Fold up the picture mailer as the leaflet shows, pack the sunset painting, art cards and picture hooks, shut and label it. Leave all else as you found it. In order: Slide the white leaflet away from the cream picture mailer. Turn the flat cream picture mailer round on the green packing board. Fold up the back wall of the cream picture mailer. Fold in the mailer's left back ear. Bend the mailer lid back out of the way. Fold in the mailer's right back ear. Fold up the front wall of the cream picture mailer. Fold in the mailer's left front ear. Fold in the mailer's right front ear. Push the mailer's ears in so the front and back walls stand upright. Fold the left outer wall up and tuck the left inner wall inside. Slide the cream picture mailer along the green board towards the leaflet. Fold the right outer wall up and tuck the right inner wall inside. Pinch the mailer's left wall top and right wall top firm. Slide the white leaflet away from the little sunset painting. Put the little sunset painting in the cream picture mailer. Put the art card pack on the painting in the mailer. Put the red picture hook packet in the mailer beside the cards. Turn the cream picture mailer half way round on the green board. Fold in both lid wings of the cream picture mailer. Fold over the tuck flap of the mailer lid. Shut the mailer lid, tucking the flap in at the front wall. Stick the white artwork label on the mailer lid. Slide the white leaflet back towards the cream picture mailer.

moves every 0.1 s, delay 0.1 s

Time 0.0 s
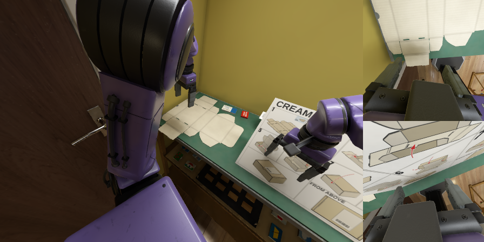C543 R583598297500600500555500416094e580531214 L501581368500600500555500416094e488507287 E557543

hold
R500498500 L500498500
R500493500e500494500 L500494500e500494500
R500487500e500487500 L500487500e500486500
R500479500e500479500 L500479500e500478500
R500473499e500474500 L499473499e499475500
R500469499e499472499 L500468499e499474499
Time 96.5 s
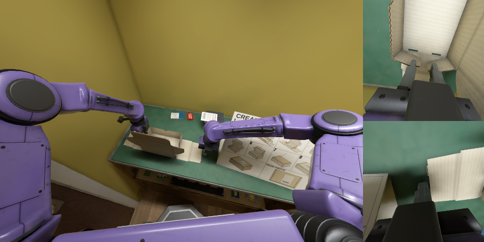C550 R531662324496600500402496519000e603569298 L443651346499600501475501403033e425536290 E495550

R499511502
R495508503
R491504504
R491503504
R494503504501500500500
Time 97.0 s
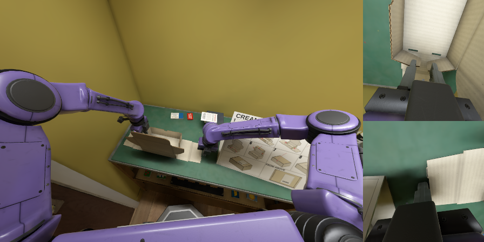C550 R530665324497600501402497519000e600570300 L443651346499600501475501403033e425536290 E495550

R497502504507500499500e500502500
R498501503515500497500e502500499
R497500503521500496500
R497500503521500496500
R496500503515506498500
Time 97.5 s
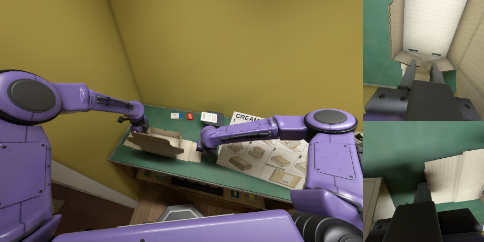C550 R529664325501599515402498519000e600570300 L443651346499600501475501403033e425536291 E495550

R495501502506511500500
R494499502496510502500
R494495503488504504500 L501510502500500498500
R493490504485499506500
R492487506485497506500 L501510502500500498497
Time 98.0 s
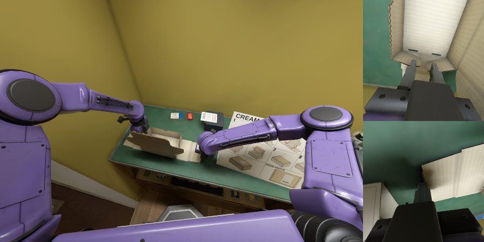C550 R528664324504598521404498529000e597568301 L443651346499600501475501403033e424536290 E495550

R492487506486496505500e505500497 L501510501500500499500
R491486506488496505500
R487479507492497503500
R482471508496499502500 L500509501
R474464510
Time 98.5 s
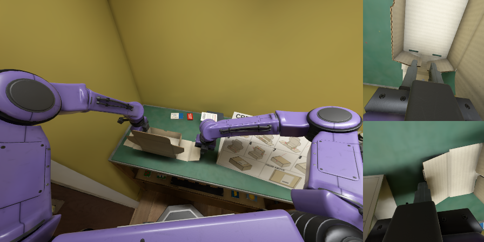C550 R526658325497600502403497524000e599567300 L443652346500600503475503403029e424536290 E495550

R467464511
R464471512e475485511
R463479512500500501500e473492512
R466488511501500503500e478498510
R469493510502500507540e485502507
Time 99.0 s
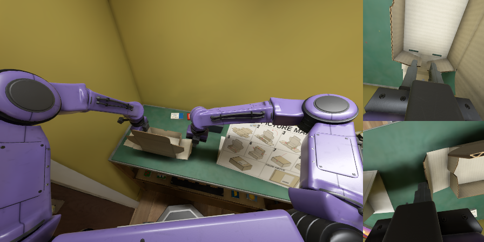C550 R514644328497600501403497524000e590560304 L444651346500600503475503403029e425536290 E495550

R474499509503500511540e497509503
R478503508503500513540
R486504506502500511512
hold
hold
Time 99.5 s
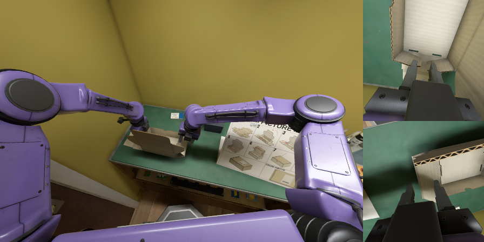C550 R503642331483599504404483524046e588563306 L444651346500600503475503403029e425536290 E495550

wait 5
R499502502
hold
hold
R491509504501500506500
R483516506503500511526
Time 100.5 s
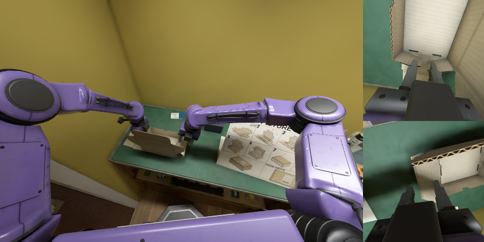C550 R502643331481598505405481524046e589563305 L444651346500600503475503403029e425536290 E495550

R478520507503500513500
R478518507502500511512
R480513507
R482507506500500503482
R486503506500500500500
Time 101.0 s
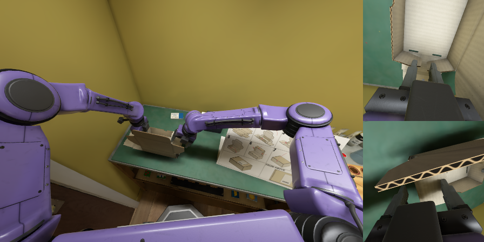C550 R494649333467594508409466523076e588570306 L444651346500600503475503403029e425536290 E495550

R489503504500500498476
R495508503499500493500e484501506
R499514502497500489500
R503516501496500485500
R504516501495500483490
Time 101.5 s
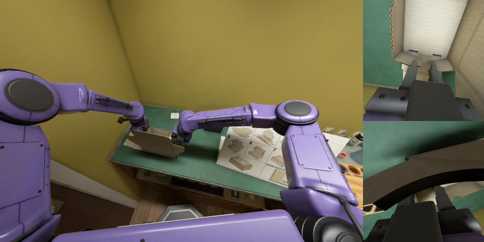C550 R491651334475597506406474523046e581570309 L444651346500600503475503403029e425536290 E495550

R505516501496500484500
R505520501496500486496
R504523501497500488500
R504523501497500490500
R503517501
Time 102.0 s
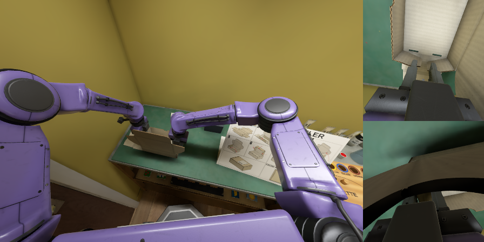C550 R493659334496600501403496524033e569569312 L444651346500600503475503403029e425536290 E495550

R503510501499500497483
R504504501
R504505501499500498490
R503505501499500498491
R502505502499500498492
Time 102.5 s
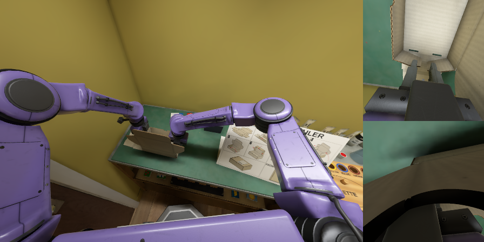C550 R494661333499600501403499524015e567570312 L443651346500600503475503403029e425536290 E495550

R501505502499500499493
R500505502499500499494
R500505502499500500494
R500505502499500500494
R499507502e501506500
R499510502e501507500
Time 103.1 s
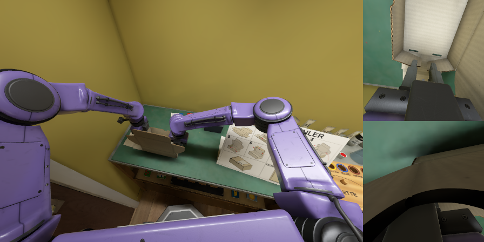C550 R494661333500600500403500524013e567570312 L444651346500600503475503403029e425536290 E495550

R499512502e498510501
R500515502
R500517502
R500519502
R500520502
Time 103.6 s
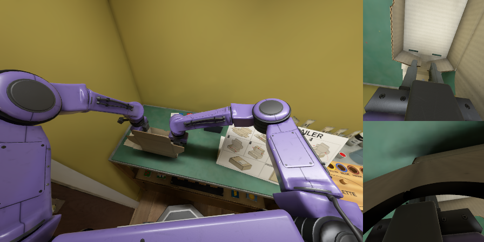C550 R494662334500600500403500524013e567571313 L443651347500600503475503403029e425537291 E495550

hold
hold
R500516502 L498500502494500500500
R500513502 L494492503491500501509
L485488505491500501500
L477490508495500501518
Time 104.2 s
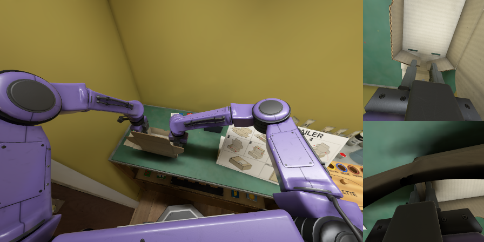C550 R494662334500600500403500524013e566571313 L443650346499600499475499403038e424537291 E495550

L471497510
L470508510
L480525508
L494536504
L521531497
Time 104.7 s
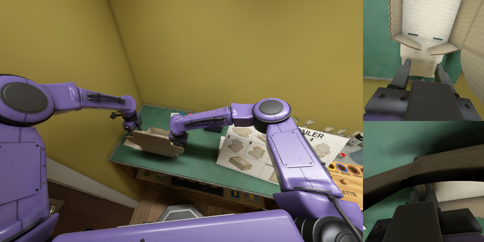C550 R494662333500600500403500524013e567571313 L432650348498600495475495403056e419540291 E495550

L542518492500500500503
L548506490
L539502492500500500517
L528502495
L519502498500500499509
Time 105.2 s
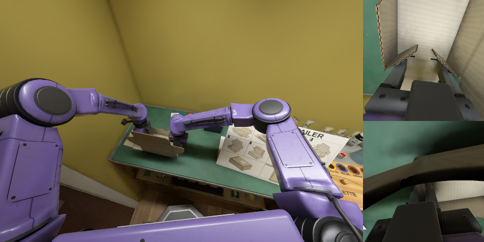C550 R494662333500600500403500524013e566571313 L446657345498600495475495403075e427542294 E495550

L512502500
hold
L502502502
R499512502 L499502503
R498509502 L494502504
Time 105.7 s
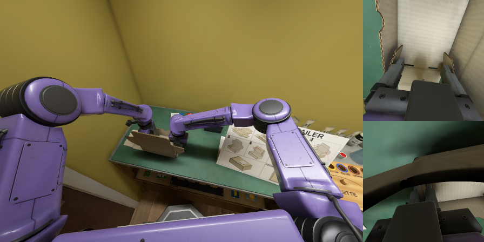C550 R494662333500600500403500524013e566571313 L451657344499600495475495403084e430541294 E495550

R497506501499501500500 L486502506499500500490
R497505501 L470501510499500500482
R497505501500501501511 L457498513500500500466
L459489512500500500500
R497503501 L469479509500501500494
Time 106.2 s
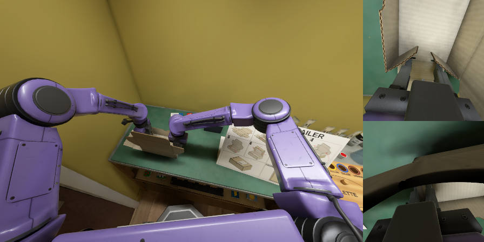C550 R494662333500600500403500524022e566570312 L443657345499600495475495403040e425542293 E495550

R499494500 L481472505500504500500
R501489499 L486472501500508500494
R501490499500500500500 L491480498501514500500
R500495500500500500484 L494490497501519499497
L496497495501522499500
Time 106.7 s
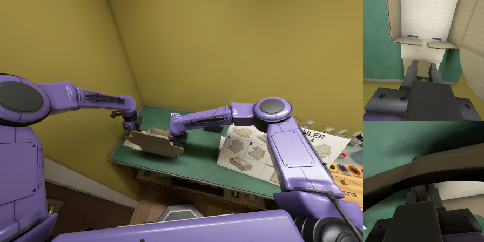C550 R493660333500600500403499525024e566569312 L433647347499600495467495406028e417538289 E495550

L498499495500522499495
L498499494501522499500
L499499493500521499500
L499500495501515499500
hold
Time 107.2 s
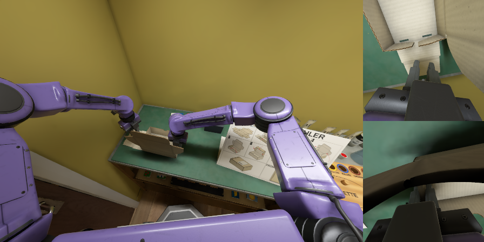C550 R494660332500600500403500525013e567569311 L432646345499600497438497421020e412537286 E495550

hold
hold
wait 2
R500500499 L500499500
R501499498 L501499498
hold
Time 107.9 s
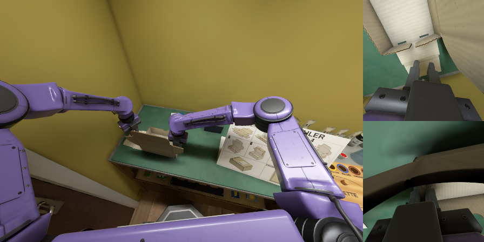C550 R494660332500600500403500525013e567569311 L432646344499600497433498426020e411537285 E495550

hold
R500500500
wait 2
Le504499501
Le513495501
Le522491502
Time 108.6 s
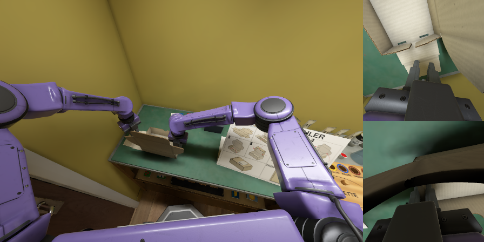C550 R494660332500600500403500525013e567569311 L432646344499600497433498426020e412536285 E495550

L500499500e528490502
Le529491503
hold
hold
Le505500501
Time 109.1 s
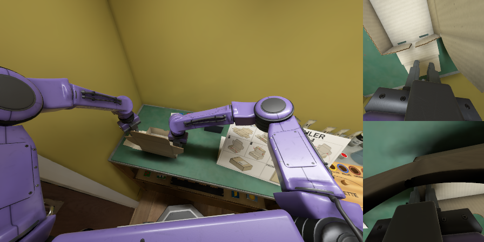C550 R494659332500600500403500525013e567569311 L432645344499600497433498426020e422532286 E495550

L499500500
hold
hold
L500500498500508500500
L499499496500515499494
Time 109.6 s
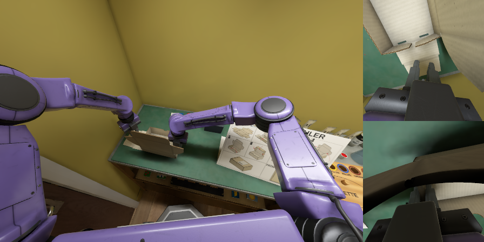C550 R494659332500600500403500525013e567569311 L432645344499600497433498426020e423532286 E495550

L498499494500521499500
L498499493501521499500
L499499495501515499500
hold
hold
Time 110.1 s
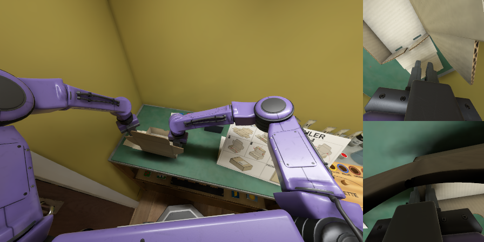C550 R494659332500600500403500525013e567569311 L432645342500600498417499445014e419531284 E495550

hold
L500500500500500500500
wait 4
R500499500
hold
hold
Le505499501
Le513497502
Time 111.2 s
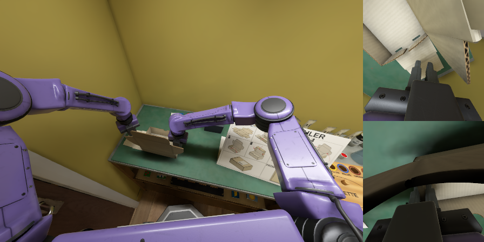C550 R494659332500600500403500525013e567568311 L432645341500600498416499446014e418531284 E495550

Le520495502
Le521496502
hold
hold
hold
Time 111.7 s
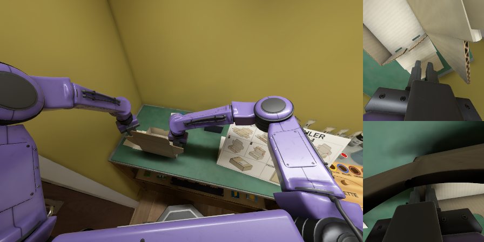C550 R494659332500600500403500525013e567568311 L432645341500600498416499446014e424530284 E495550

L499500500500502500500
L499499498500508500500
L499499496500515499497
L499498494501520499500
L498499493501522499500
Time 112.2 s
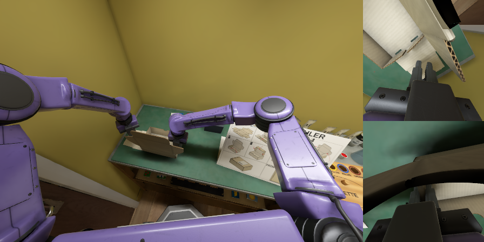C550 R494659332500600500403500525013e567568311 L431645341501600498410500456011e423530284 E495550

L498499493501522499500
L498499493501522499497
L499498493501523498500
L499498493501523498500
L498498493500522499500
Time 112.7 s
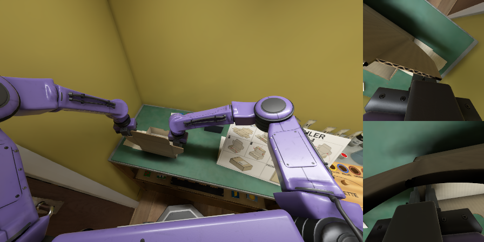C550 R494659332500600500403500525013e567568311 L431644338502600500401502488007e417529281 E495550

L498499494500521499493
L499499495500516499500
R501499499 L500499497501510499500e487503497
R507499498500499500500 L500500498500505500500
R514499497500497500500e515501498 L500500499500502500500
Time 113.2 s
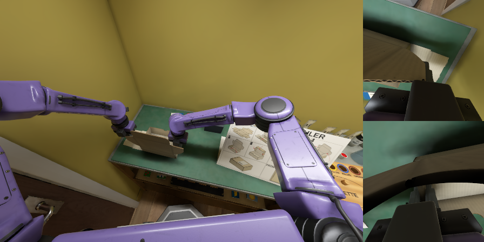C550 R494659332500600500403500525013e567569311 L430644336504600499401504513000e411529279 E495550

R524500496500495500500
R531500494499494500500 L500501500
R535500493500494500500 L501510500
R536499492500493500500 L500523500
R535499493500493500500e533499489 L500538500e499523518
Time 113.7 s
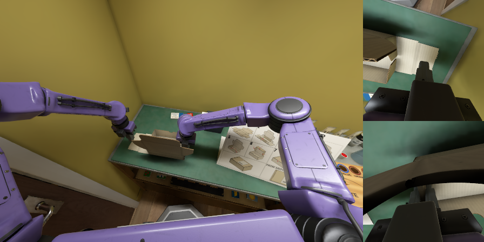C550 R505659330500600500402500517013e576568309 L430645336503600499401504515000e410530280 E495550

R533500493499493500500e531501489 L499545500e496529520
R524500496e523502491 L500539500e496526516
R515500497500497499500 L500526500
R507502498500499498500
R502503499500499497500 L500503499
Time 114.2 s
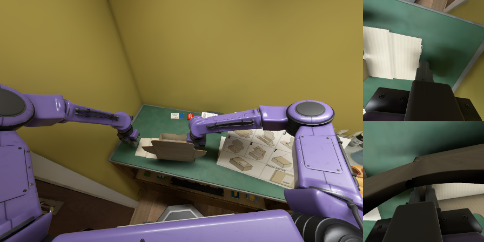C550 R516659327500600500400500509013e588567305 L430661336503600499401504515000e409541286 E495550

hold
hold
R500502500
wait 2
Le506497501
Le516494503
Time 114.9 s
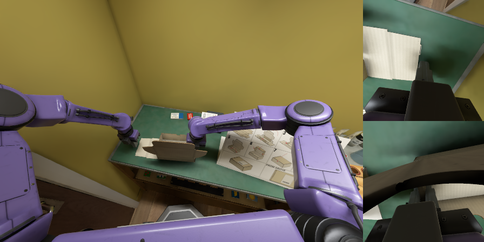C550 R517660328502600500400502509013e588567306 L430661336503600499401503515000e409541287 E495550

Le525491505
Le529491505
L500500501e529492505
Le524494503
L499500501
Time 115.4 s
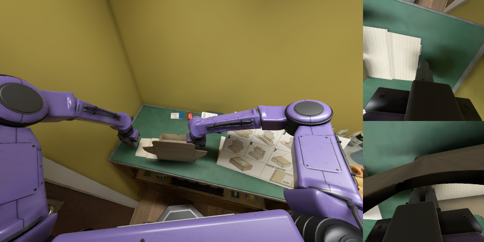C550 R517660328502600500400502509013e587567306 L430661336504600499401504515000e418538289 E495550

hold
hold
hold
hold
L498501502
L497501504
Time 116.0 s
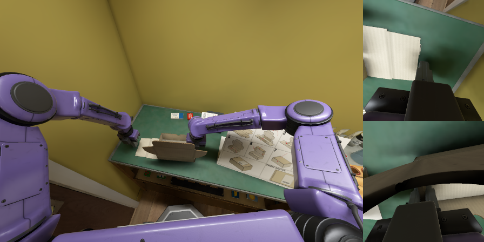C550 R517660327502600500400502509013e588567306 L430661336503600499401504515000e422537289 E495550

L497505504e492506502
L498508502e492508503
L499511500e492509503
L500510500e495508503
L505507500e497506502
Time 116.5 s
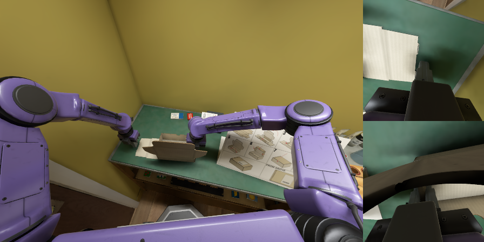C550 R517660327502600500400502509013e588567306 L429664337503600499401504515000e419540290 E495550

L509504500e500503502
L509503499
L507502499501501499500
L504502500507501498500
L503501500515500497500e494490492
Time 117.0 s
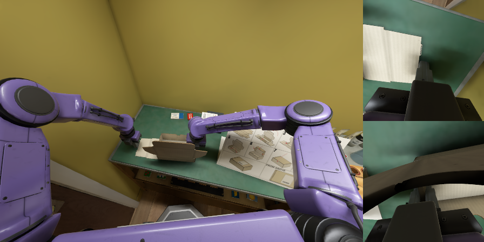C550 R517660328502600500400502509013e588567306 L431665337503600500401503515000e419541291 E495550

L503500500521500496500
L503499500521499496500
L503500499515493497500
L503500499506488498500
L504498499495489500500e500499500
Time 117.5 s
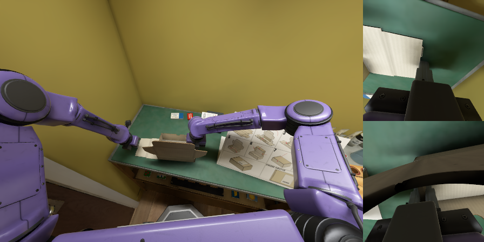C550 R517660328502600500400502509013e588567306 L431664337506596527401503512000e421535288 E495550

L505495499487495500500e480505498
L505490500484501501500
L506488500484503500500
L507486501486504500500
L508485501487504499500
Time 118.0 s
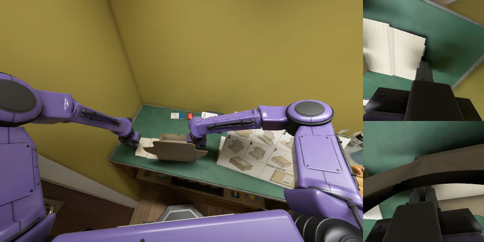C550 R517660328502600500400502509013e588567306 L432661336503600509400502507000e417536287 E495550

L513478500491503499500
L519471499
L527464498
L533463497
L536470497
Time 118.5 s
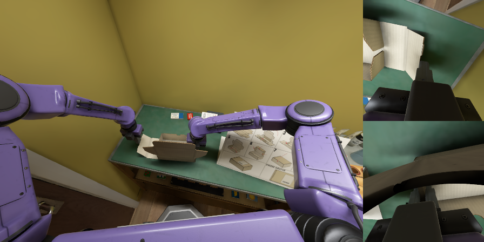C550 R517660328502600500400502509013e588567306 L439649336503600500401503510000e416533285 E495550

L537479496
L534488497499500497500
L531493497499500493540
L526498498499500488540
L522502498499500486540
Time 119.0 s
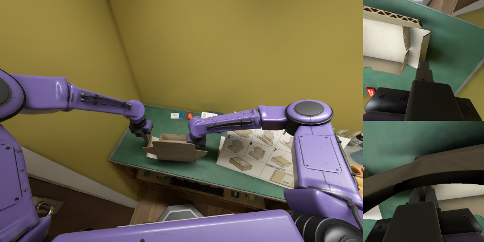C550 R517660327502600500400502509013e587567306 L453641334507600499401507510013e421528282 E495550

L514504499499500489518
hold
hold
hold
hold
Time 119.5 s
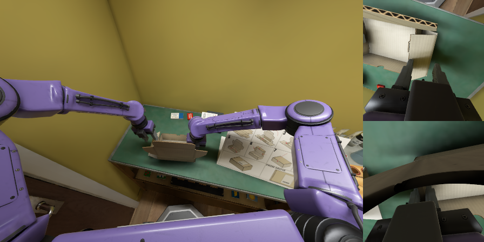C550 R517660328502600500400502509013e588567306 L458642334519598498402519510046e415531283 E495550

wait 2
L508507499499500494500
L516514498499500489526
L521519498498500487500
L521518498499500489512
L520512498499500493500
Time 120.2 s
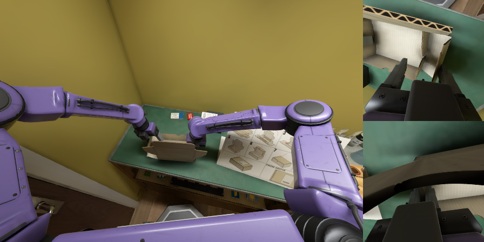C550 R517660327502600500400502509013e588567306 L463647333529596497405530509076e411536285 E495550

L519506498500500496482
L515502498500500499500
L511502499500500502479
L508509499500500506500
L506516499500500510497
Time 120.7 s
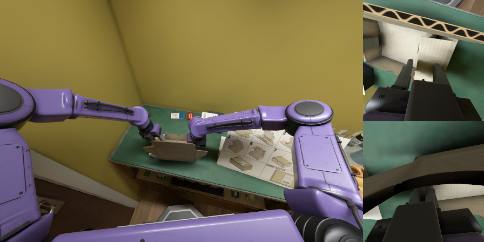C550 R517660328502600500400502509013e588568306 L469648333531595497405531509047e413539288 E495550

L503520499501500513500
L501523500501501515491e548497508
L499528500501501514500
L500533500500501512494
R500502503 L500502504499500500500
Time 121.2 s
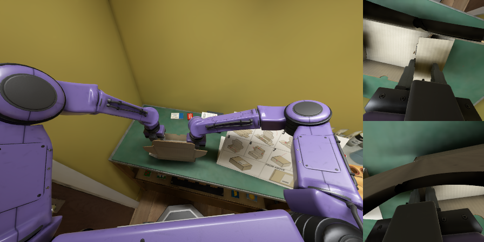C550 R517660329502600500400502509013e587568308 L468650335508600500401508510038e430533290 E495550

L500501504499500496500
L502500504499500493510
L501503502500500498506
hold
R500501502 L500501501
